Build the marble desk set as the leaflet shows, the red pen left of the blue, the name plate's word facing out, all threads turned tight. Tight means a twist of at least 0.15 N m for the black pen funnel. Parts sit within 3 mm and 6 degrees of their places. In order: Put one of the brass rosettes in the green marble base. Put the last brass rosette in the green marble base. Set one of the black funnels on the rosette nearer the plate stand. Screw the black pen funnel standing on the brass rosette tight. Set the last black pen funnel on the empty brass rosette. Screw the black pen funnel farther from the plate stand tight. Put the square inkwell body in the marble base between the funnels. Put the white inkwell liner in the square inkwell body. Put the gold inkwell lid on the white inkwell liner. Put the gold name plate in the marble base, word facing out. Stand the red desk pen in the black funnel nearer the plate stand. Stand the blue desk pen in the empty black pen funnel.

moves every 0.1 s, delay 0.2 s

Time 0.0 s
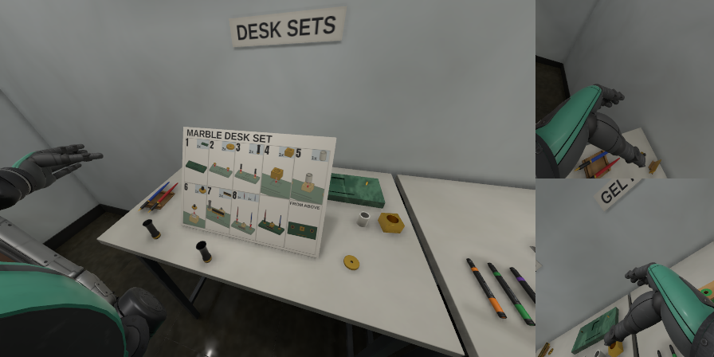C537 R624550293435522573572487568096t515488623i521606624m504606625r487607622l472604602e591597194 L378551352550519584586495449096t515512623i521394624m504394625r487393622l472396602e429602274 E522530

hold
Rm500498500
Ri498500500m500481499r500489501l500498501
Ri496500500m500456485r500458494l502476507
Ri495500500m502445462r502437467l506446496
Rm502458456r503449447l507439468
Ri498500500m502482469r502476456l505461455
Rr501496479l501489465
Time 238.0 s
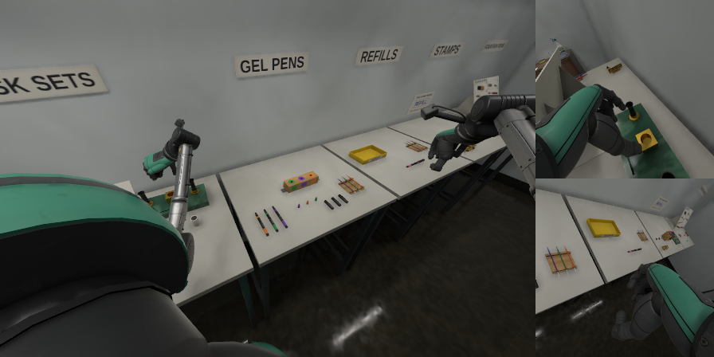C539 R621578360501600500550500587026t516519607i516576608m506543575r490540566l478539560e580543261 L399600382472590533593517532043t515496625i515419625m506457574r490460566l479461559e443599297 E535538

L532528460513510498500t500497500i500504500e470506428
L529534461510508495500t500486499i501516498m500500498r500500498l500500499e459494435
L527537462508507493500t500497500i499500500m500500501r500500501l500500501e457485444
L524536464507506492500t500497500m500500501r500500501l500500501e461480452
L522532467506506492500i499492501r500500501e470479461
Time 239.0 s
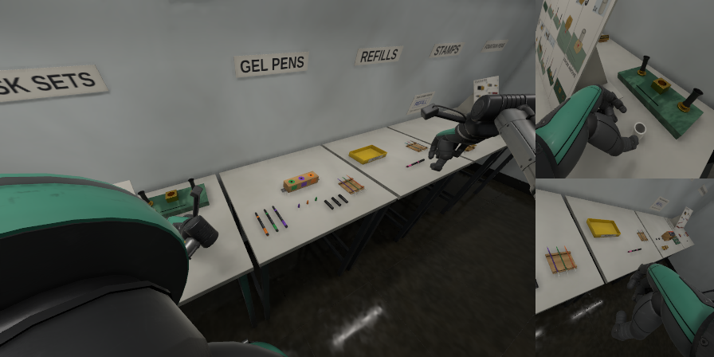C539 R621577360501600500550500587026t516519607i516576608m506543575r490540566l478539560e580543261 L428625348493570571600500510029t515484624i515423626m506457574r490460566l478461560e418597241 E535538

hold
L498505509500501501500
L496511517
L496514519
L498514517500501500500
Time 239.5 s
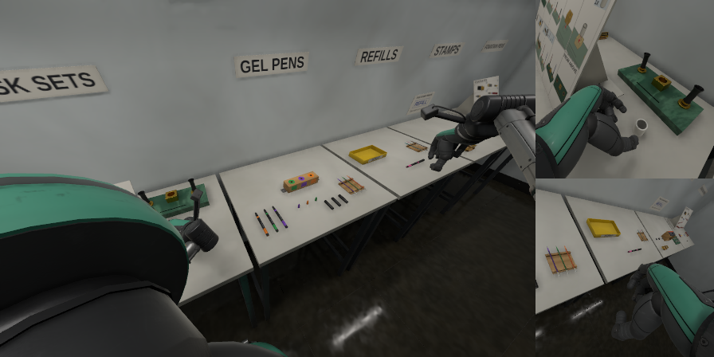C539 R621578360501600500550500587026t516519607i516576608m506543575r490540566l478539560e580543261 L428627349494570571600500508029t515484624i515423626m506457574r490460566l478461560e418597241 E535538

L499512514
L499511511e500502511
L499506506
hold
L500500500
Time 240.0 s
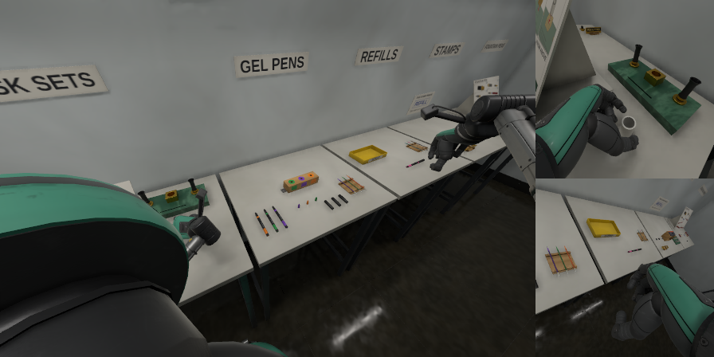C539 R621578360501600500550500587026t516519607i516576608m506543575r490540566l478539560e580543261 L427634357495570572600500507029t515484624i515423626m506457574r490460566l478461560e420600248 E535538

Lt500496500i500503500
Lt500494500i500506500
Lt500494500
Lt500495500i500506500
Lt500496500i500506500
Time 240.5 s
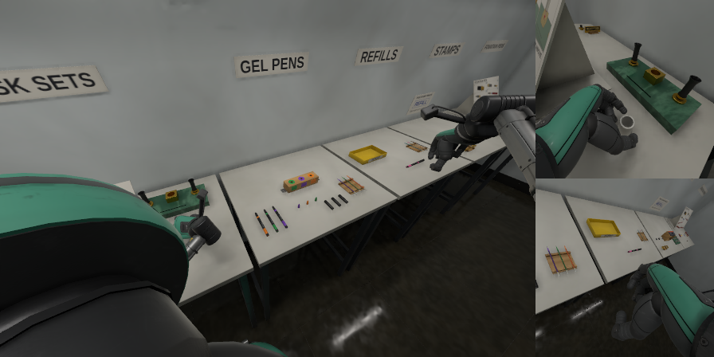C539 R621578360501600500550500587026t516519607i516576608m506543575r490540566l478539560e580543261 L427635358495570571600500507023t515480624i515427626m506457574r490460566l478461560e420600248 E535538

Lt500496500i500506500
Lt500496500i500506500
Lt499496500i500506500
Lt500499499i500503499
Lt500495499i501506498m500500498r500500498l500500499
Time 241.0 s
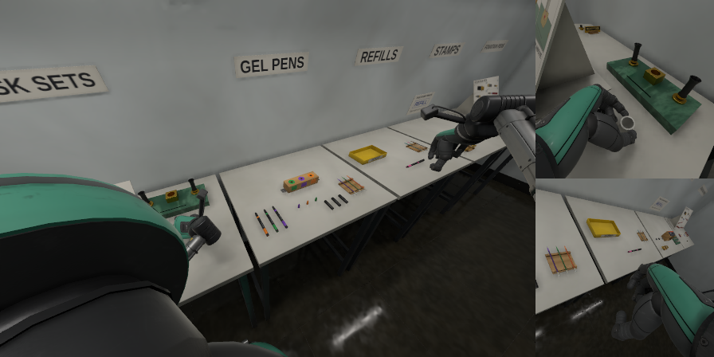C539 R621578360501600500550500587026t516519607i516576608m506543575r490540566l478539560e580543261 L427635358495570572600500507014t515474625i515434626m506457574r490460566l478461560e420600248 E535538

Lt501492498i501508497m500500497r500500497l501500497
Li501507498m500500497r500500497
Lm500500497r500500497l501499497
Lm500500497r500500497l501500498
Lm500500497r500500497l500500498
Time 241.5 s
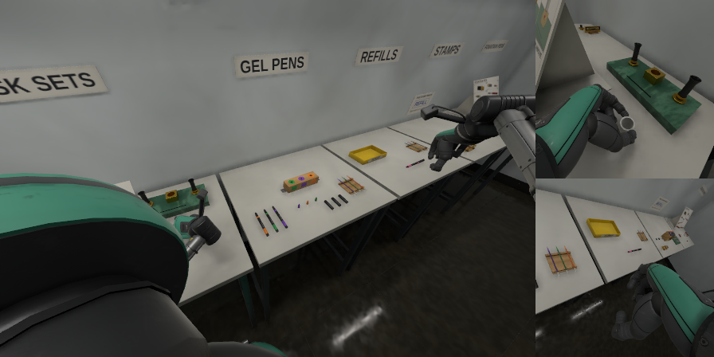C539 R621578360501600500550500587026t516519607i516576608m506543575r490540566l478539560e580543261 L427635358495570571600500507013t515474624i515436625m506456572r490460563l479461557e420600248 E535538

L500497500m500500497r500500497l500500498
L500487500
L499476500m500500497r500499498l500499498
L497470503500498500500e497500507
L492467508500495500500e499502516
L484463517500491500500m500499498r500499499l500499499e503506528
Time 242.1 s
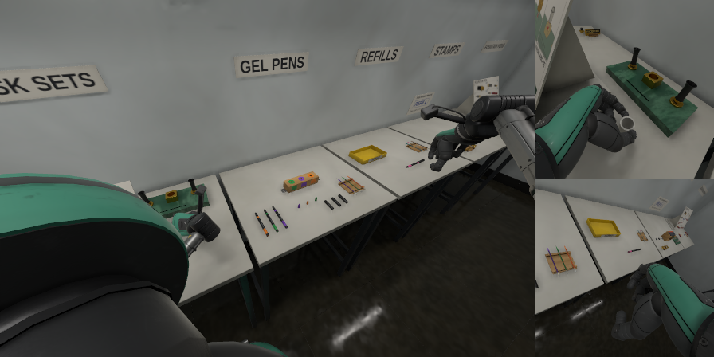C539 R621578360501600500550500587026t516519607i516576608m506543575r490540566l478539560e580543261 L427630358495570572600500507013t515474624i515436625m506456567r490460559l479460554e419600248 E535538

L477459525500487500500e506506540
L473461530500484501500e508504549
L470467532500483501500e509499553
L466487534500481500500e510496551
L465507536500480500500e512494547
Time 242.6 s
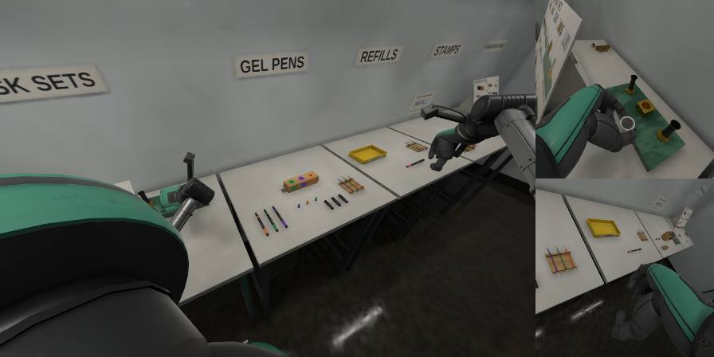C539 R621577360501600500550500587026t516519607i516576608m506543575r490540566l478539560e580543261 L417610368481570569597500526014t515474624i515436625m506455564r490459558l478458552e421602265 E535538

L468522533501482501500e513493540
L473529528501485501500e513492532
L480526520500489501500
L487518513500493501500
L494509506501497500500
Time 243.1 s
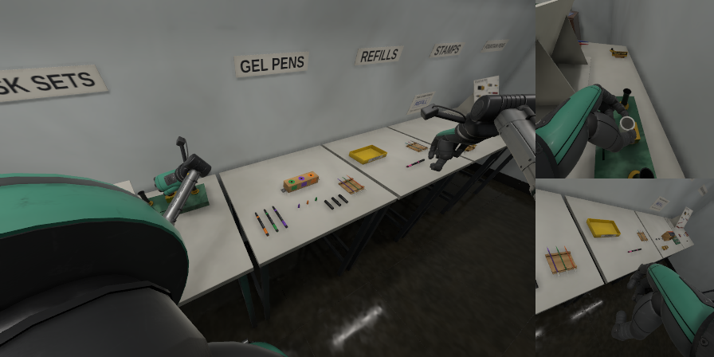C539 R621578360501600500550500587026t516519607i516576608m506543575r490540566l478539560e580543261 L399614385459570559582500557014t515474624i515436625m506455564r490459558l478458552e428598289 E535538

hold
L500500500500500500500
hold
hold
L498505498500500499500
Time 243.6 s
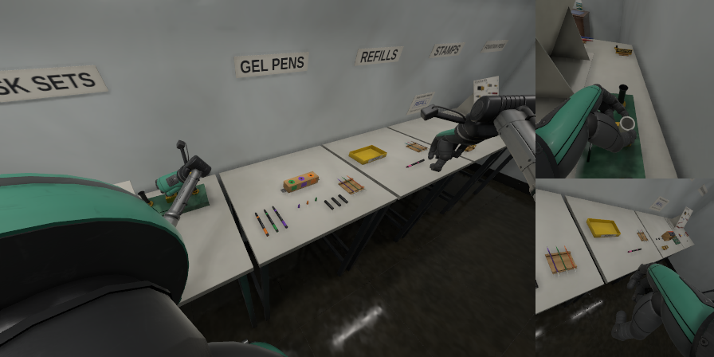C539 R621578360501600500550500587026t516519607i516576608m506543575r490540566l478539560e580543261 L395619389455569556578500562014t515474624i515436625m506455564r490459558l478458552e430597294 E535538

L496510496500500497500
L496508496
L498504498
L499502500
L499502500
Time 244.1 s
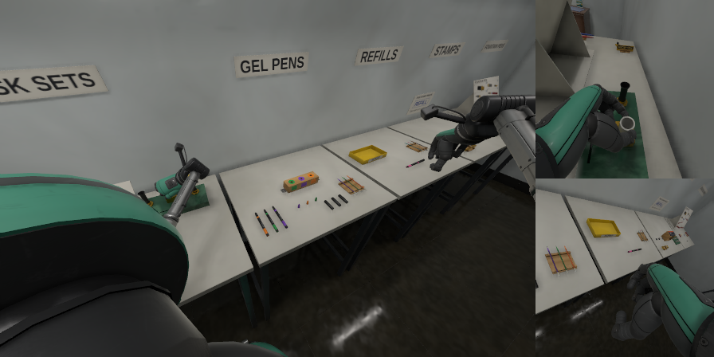C539 R621578360501600500550500587026t516519607i516576608m506543575r490540566l478539560e580543261 L394622388457571556578499562014t515474624i515436625m506455564r490459558l478458552e430598293 E535538

L499502500
L499503500
L500505500
L501507499
L501510499
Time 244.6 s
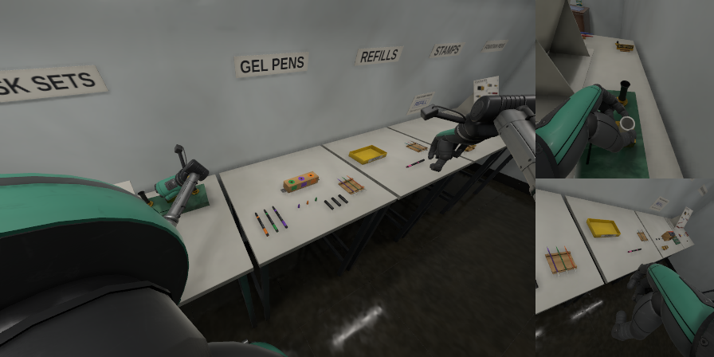C539 R621578360501600500550500587026t516519607i516576608m506543575r490540566l478539560e580543261 L393623388457571556578499562014t515474624i515436625m506455564r490459558l478458552e430598293 E535538

L500510501
L500508501
L500506500
L500503499
hold
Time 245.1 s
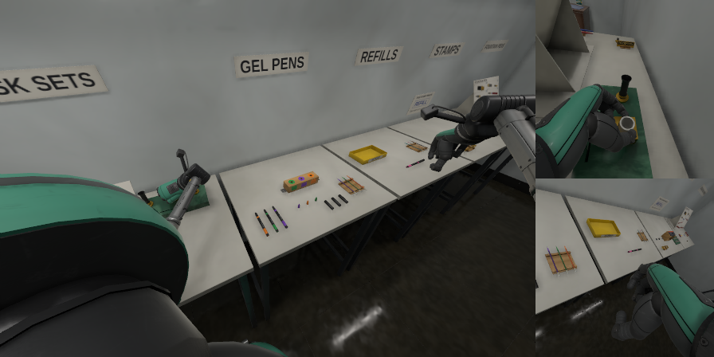C539 R621578360501600500550500587026t516519607i516576608m506543575r490540566l478539560e580543261 L393628388457571556578499562013t516474624i515436625m506455564r490459558l478458552e431598292 E535538

hold
hold
Lt500496499i500503499
Lt501500500i500501500
Lt500501500i500499500
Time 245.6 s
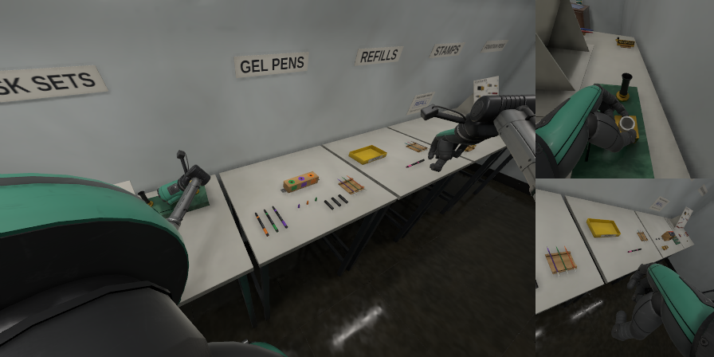C539 R621578360501600500550500587026t516519607i516576608m506543575r490540566l478539560e580543261 L393629388457571556578499562013t516474624i515436625m506455564r490459558l478458552e431598292 E535538

Lt500502500i500498500
Lt500502500i500498500
Lt500503500i500497500
Lt500504500i500494500m500501504r500500502l500500502
Lm500501507r500501504l501503503
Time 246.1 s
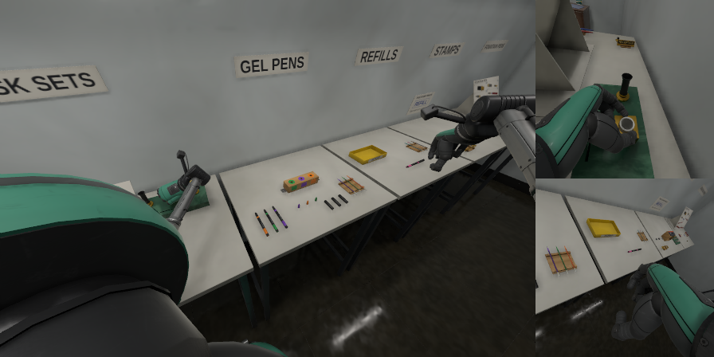C539 R621578360501600500550500587026t516519607i516576608m506543575r490540566l478539560e580543261 L393629388457571556578499562017t516476624i515433625m506455564r490459558l478458552e431598292 E535538

Lm500501507l501502504
Lm500500506l500501502
L502496498r500500502l500500502
L505491493r500500502l500500502
L508485489m500500501r500500502
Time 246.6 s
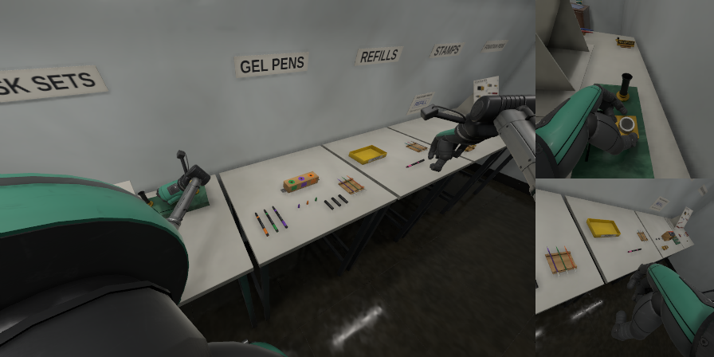C539 R621578360501600500550500587026t516519607i516576608m506543575r490540566l478539560e580543261 L393629388457571556578499562023t516480624i515427625m506457572r490460562l478460556e431598292 E535538

L511481486r500500502l500500502
L511481486r500500502e495502492
L509484489r500500502
L505490493l501500501
L502496497
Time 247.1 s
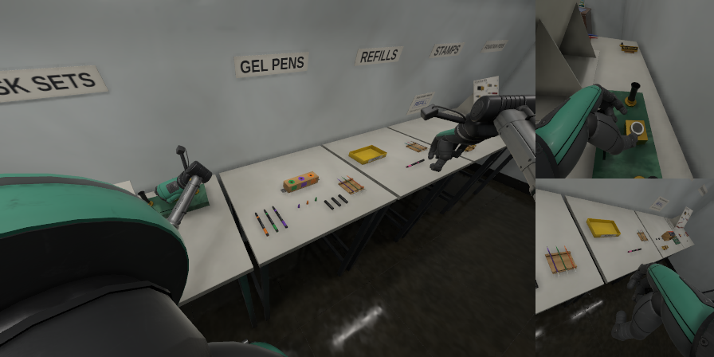C539 R621578360501600500550500587026t516519607i516576608m506543575r490540566l478539560e580543261 L398620381457570556578499562023t516480624i515427625m506457574r490460565l478461559e430600288 E535538

hold
hold
L500487500
L500472500e503499506
L500458500e513501510
L500450501e522501515
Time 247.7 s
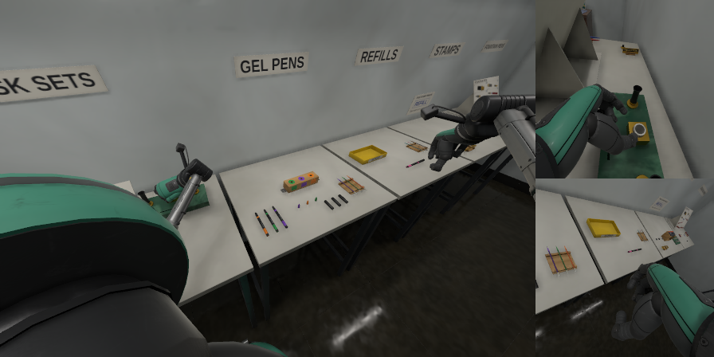C539 R621578360501600500550500587026t516519607i516576608m506543575r490540566l478539560e580543261 L399616380457571556578499562023t516480624i515427625m506457574r490460566l479461560e429600287 E535538

L501445501e526498520
L500443500e527494524
L500443500e528490528
L500444501e529486530
L500447501e529482530
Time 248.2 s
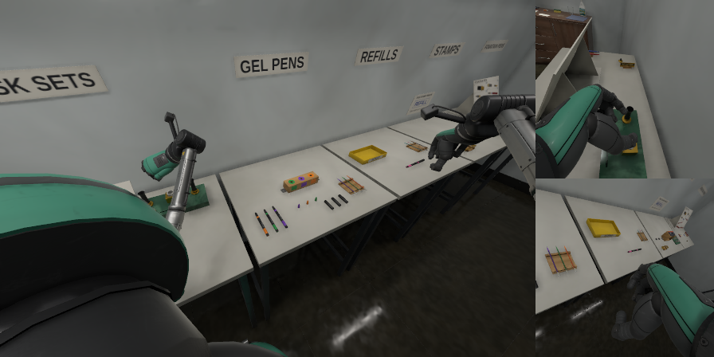C539 R621578360501600500550500587026t516519607i516576608m506543575r490540566l478539560e580543261 L399590380457571556578498562023t516480624i515427625m506457574r490460566l479461560e440599296 E535538

L500451500e529480528
L500463500e524482522
L500475500e517487515
L499487500e509493507
L499496500
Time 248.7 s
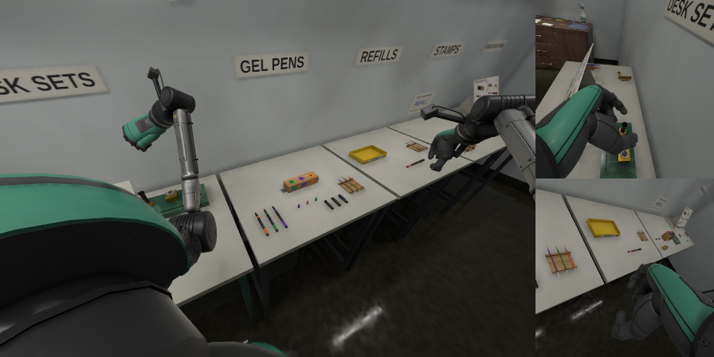C539 R621578360501600500550500587026t516519607i516576608m506543575r490540566l478539560e580543261 L399563380457571556578498562023t516480624i515427625m506457574r490460566l479461560e455590311 E535538

hold
hold
hold
B495502502
B487506506
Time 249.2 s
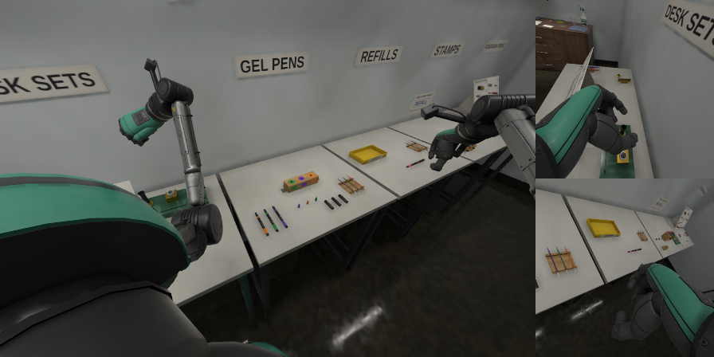C539 R621577360501600500550500587026t516519607i516576608m506543575r490540566l478539560e580543261 L399560380457571556578499562023t516480624i515427625m506457574r490460566l479461560e458588313 E535538

B477510510
B468514513
B460517516
B455519519
B451520521
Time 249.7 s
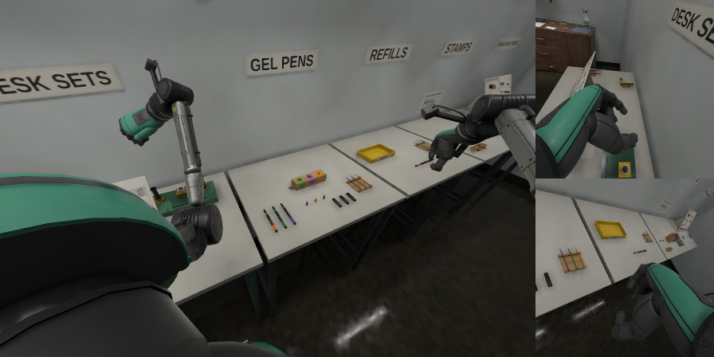C539 R621578360500600499550500587026t516519607i516576608m506543575r490540566l478539560e578543260 L399560380456571556578499562023t516480624i515427625m506457574r490460566l479461560e456588312 E535538

B449521522
B449522521
B451521521
B454519520
B459517518
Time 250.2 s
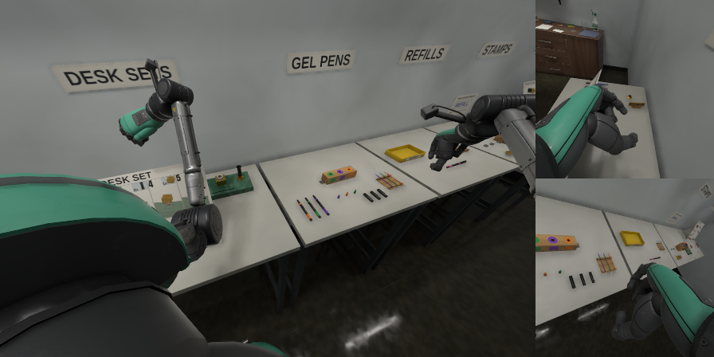C539 R621577360501600500550500587026t516519607i516576608m506543575r490540566l478539560e580543261 L399560380457571556578499562023t516480624i515427625m506457574r490460566l479461560e457588313 E535538

B465515514
B473512511
B483508507
B493503504
B497503502
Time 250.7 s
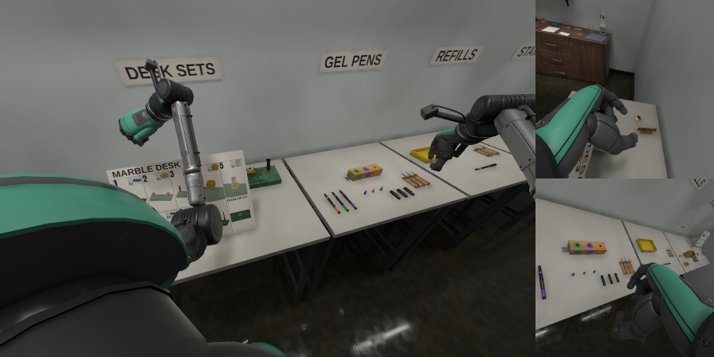C539 R621577360501600500550500587026t516519607i516576608m506543575r490540566l478539560e581543261 L399560380457571556578498562023t516480624i515427625m506457574r490460566l479461560e458588314 E535538

B495508504
B491515507
B487521511
B483526514
B479531516
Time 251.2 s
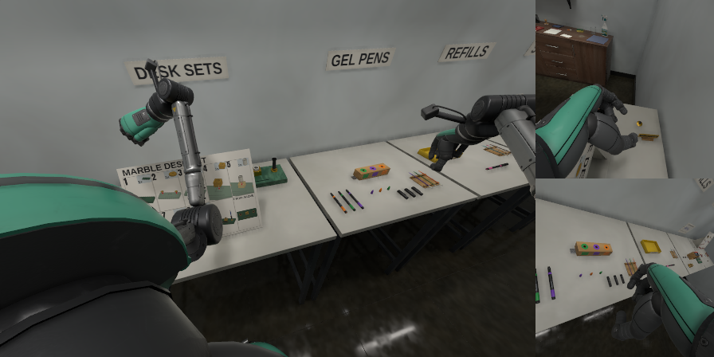C539 R621579360500600500550501587026t516519607i516576608m506543575r490540566l478539560e577543260 L399559380456570556578499562023t516480624i515427625m506457574r490460566l479461560e455588313 E535538

B478535518
B477537519
B476538520
B475538520
B476537519
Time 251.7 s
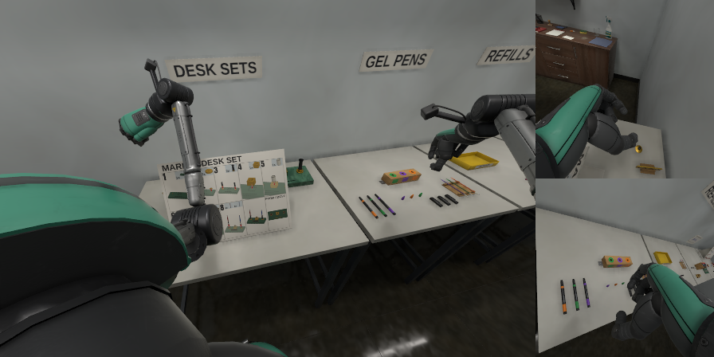C539 R621577360500600500550500587026t516519607i516576608m506543575r490540566l478539560e579543261 L399560380457571556578499562023t516480624i515427625m506457574r490460566l479461560e457588313 E535538

B477535518
B479532517
B482527515
B486522512
B490517508
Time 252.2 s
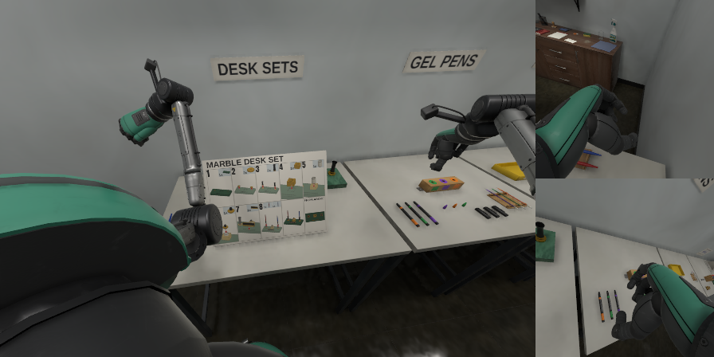C539 R621577360501600500550500587026t516519607i516576608m506543575r490540566l478539560e580543261 L399560380457571556578499562023t516480624i515427625m506457574r490460566l479461560e458588313 E535538

B494510505
hold
hold
L504499500500501500500
L505508503500507500500t499498500i500501500e508507492
